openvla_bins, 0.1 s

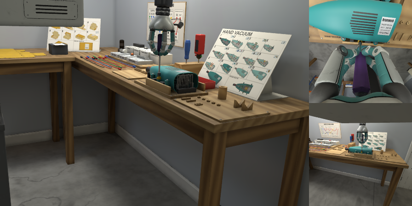R 23 -214 1350, -7 97 23, -34 19 -92, 19, tips 0 -19 145, 19 -6 146, 11 14 145, -10 13 144, -16 -5 145. Base. Camera 1179, 4 -96 -27

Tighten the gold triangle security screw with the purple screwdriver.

128 128 127 129 93 119 6 128 128 128 128 128 128 128 128 128 128 128 128 128 128 128 128 128 128
